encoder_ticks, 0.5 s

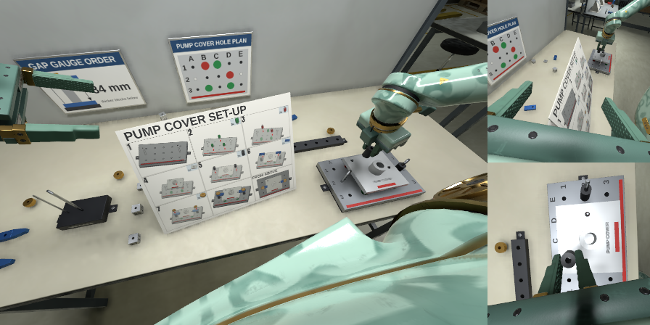R joints 21 110 -44 127 -131 80 108, 278 -528 975, -2 -33 -94, -100 9 -1, 21. L joints 71 47 -48 106 -84 75 -63, 469 89 1199, 5 -90 -44, -100 -1 -9, 110. Torso joints 363. Base. Camera 123 -33 1391, 53 -26 -80, -44 -90 0
2282,3296,1549,3489,558,2953,3275,21,2859,2588,1503,3258,1087,2897,1327,110,363,0,0,2048

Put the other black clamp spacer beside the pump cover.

2251,3242,1649,3626,494,3141,3434,0,2859,2589,1503,3259,1087,2897,1327,110,363,0,0,2048
